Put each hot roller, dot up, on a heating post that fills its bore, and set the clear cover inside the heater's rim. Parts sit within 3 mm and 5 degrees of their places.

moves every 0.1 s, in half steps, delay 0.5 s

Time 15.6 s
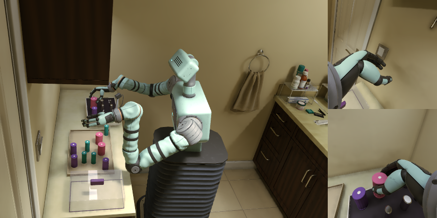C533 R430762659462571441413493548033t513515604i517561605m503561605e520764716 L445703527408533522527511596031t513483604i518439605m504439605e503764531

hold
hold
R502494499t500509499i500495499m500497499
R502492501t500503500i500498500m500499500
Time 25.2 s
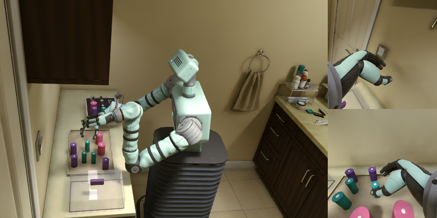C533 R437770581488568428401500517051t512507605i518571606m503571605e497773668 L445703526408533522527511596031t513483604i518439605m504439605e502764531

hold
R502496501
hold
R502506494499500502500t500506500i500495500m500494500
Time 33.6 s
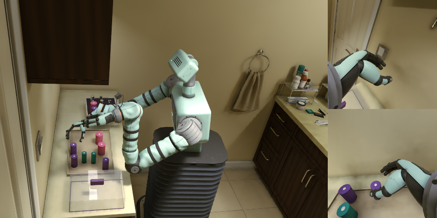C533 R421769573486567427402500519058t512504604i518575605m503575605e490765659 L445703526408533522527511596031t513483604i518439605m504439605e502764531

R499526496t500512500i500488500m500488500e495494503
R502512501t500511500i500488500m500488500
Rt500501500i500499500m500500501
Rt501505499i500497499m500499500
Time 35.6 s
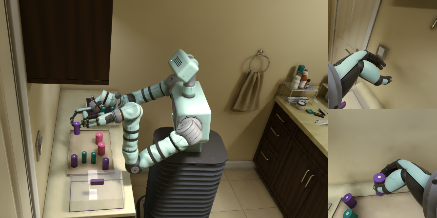C533 R424750585483567428403499523026t513520604i517558605m503559605e486758667 L445703526408533522527511596031t513483604i518439605m504439605e503764531

R525500598502510499500
R525498598502508499500
R527498599502508499500
R527498599502508499500
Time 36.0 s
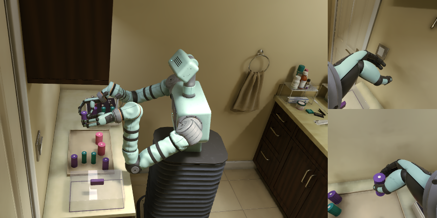C533 R428748604479568430404500528026t513520604i517558605m503559605e490761679 L445703526408533522527511596031t513483604i518439605m504439605e503764531

R525500598502508499500
R525500598502508499500
R526502596501506498500
R523506589501506498500t500510498
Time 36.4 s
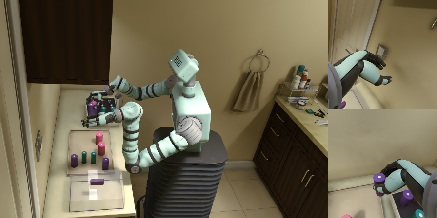C533 R435748628474569433407499536026t513520604i517558605m503559605e501762700 L445703527408533522527511596031t513483604i518439605m504439605e502764531

R520510578502504499500e562502538
R514518554
R508522531
R505514514
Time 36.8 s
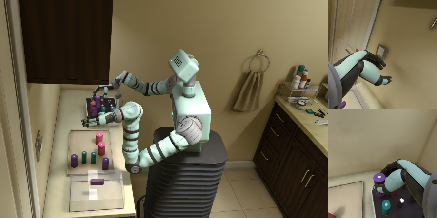C533 R440749650471570435409500541026t513520604i517558605m503559605e515761716 L445703527408533522527511596031t513483604i518439605m504439605e502764531

R503504503500502500500
hold
hold
hold
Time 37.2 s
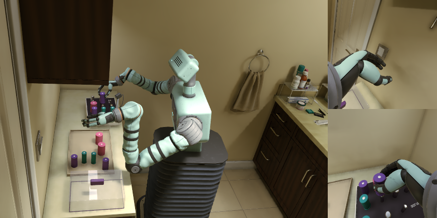C533 R443753663470571436409500542026t512520604i517558605m503559605e526762721 L445703527408533522527511596031t513483604i518439605m504439605e502764531

hold
R503496497
hold
R503496497
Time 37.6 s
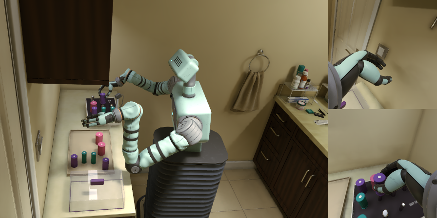C533 R443754663470571436410500543026t512520604i517558605m503559605e527763721 L445703527408533522527511596031t513483604i518439605m504439605e502764531

hold
hold
R503504497495500509500
R504512493491498516500
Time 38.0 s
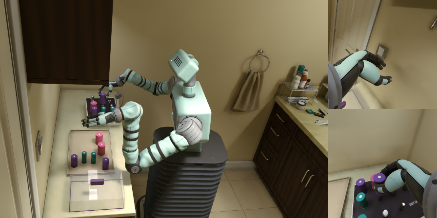C533 R443754663470571436410500543026t512520604i517558605m503559605e527763721 L445703527408533522527511596031t513483604i518439605m504439605e502764531

R505516495495500511500
R504518499499500504500
R502524499
R501530498
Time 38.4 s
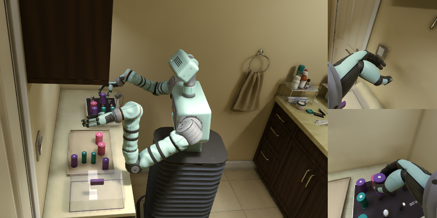C533 R443754663468569435410498543026t512520604i517558605m503559605e529765720 L445703527408533522527511596031t513483604i518439605m504439605e502764531

R502532499
R502536499
R502530499
R502522499
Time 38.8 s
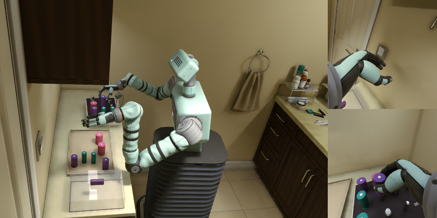C533 R443759662465566433410495542026t512520604i517558605m503559605e534771717 L445703527408533522527511596031t513483604i518439605m504439605e502764531

R502510499
hold
hold
R502494499t501508498i500495499m500498500
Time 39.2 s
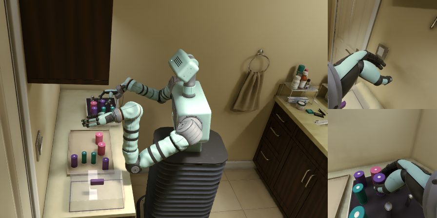C533 R443767662465566433410495542026t512520604i517558605m503559605e538774715 L445703527408533522527511596031t513483604i518439605m504439605e502764531

R502492499t500503500i500498500m500499500
R502492499t500499500i500501500m500501500
R501488498t500499500i500501500m500501500
R501468498t500498500i500502500m500502500
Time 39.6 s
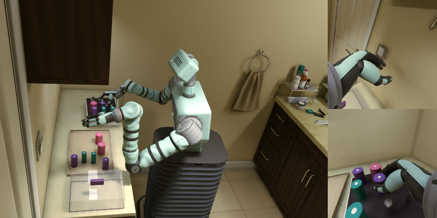C533 R443769662465566433410495542026t512520604i517558605m503559605e539775714 L445703527408533522527511596031t513483604i518439605m504439605e502764531

R502448492t500498500i500503500m500503500
R498450460t501494500i500506500m500506500
R491460425t501489500i500511500m500511500
R488472406500498500500t501488500i500512500m500511500e421510447
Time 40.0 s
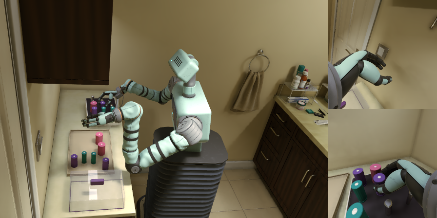C533 R443768662465566433410495542029t512519604i517559605m503560605e538775714 L445703527408533522527511596031t513483604i518439605m504439605e502764531

R488484399501496498500m500508500e427514434
R487492395499496498500e433512428
R489494395
R490494398500496500500
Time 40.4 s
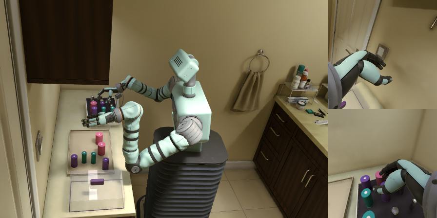C533 R442758654465566433410495543040t512513604i517566605m503566605e527772713 L445703527408533522527511596031t513483604i518439605m504439605e502764531

R488496399500496500500
R488496399499496498500
R488496397
R487496397500496500500e461486423
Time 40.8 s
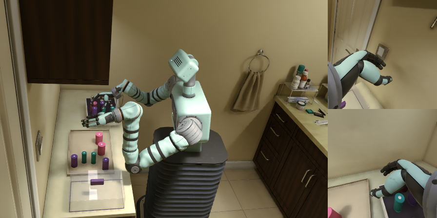C533 R439757631467566432409496541057t513505604i517574605m503574605e512775697 L445703527408533522527511596031t513483604i518439605m504439605e502764531

R488496399500496500500e464480426
R488498399499496498500e470480426
R488498399499496498500e475476425
R488498399e468462435
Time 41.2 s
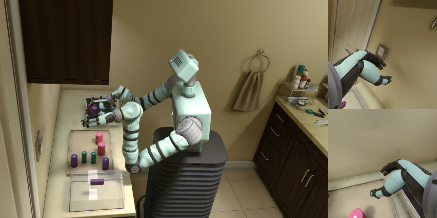C533 R435756608470566432408497538057t513504604i517574605m503574605e501775679 L445703527408533522527511596031t513483604i518439605m504439605e502764531

R488500399498496499500e457442453
R487506401e453428460
R486514405499498498500e466434451
R487528418499498498500e487460442
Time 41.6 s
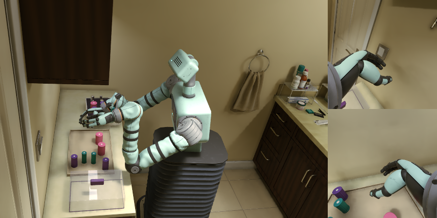C533 R432756585473567431406499535057t513504604i517574605m503574605e494770662 L445703526408533522527511596031t513483604i518439605m504439605e502764531

R492538431e502482447
R496544455498498499500e507496465
R497542481
R501524498
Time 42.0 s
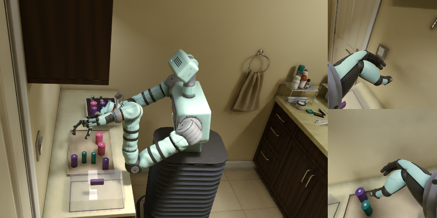C533 R429759562475567430406499533057t513504604i517574605m503574605e485756650 L445703526408533522527511596031t513483604i518439605m504439605e502764531

R501506504
hold
hold
hold
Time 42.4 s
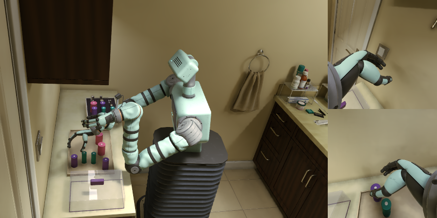C533 R427768550476567430405500532057t513504604i517574605m503574605e487754642 L445703526408533522527511596031t513483604i518439605m504439605e502764531

hold
hold
R503496505
hold
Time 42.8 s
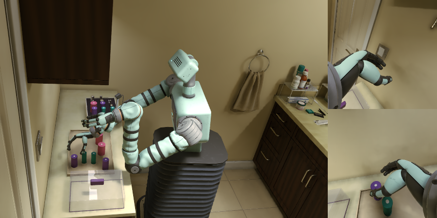C533 R427769551476567430405500532057t513504604i517574605m503574605e487755642 L445703526408533522527511596031t513483604i518439605m504439605e502764531

R501498504
hold
hold
R501518490t500506500i500494500m500494500
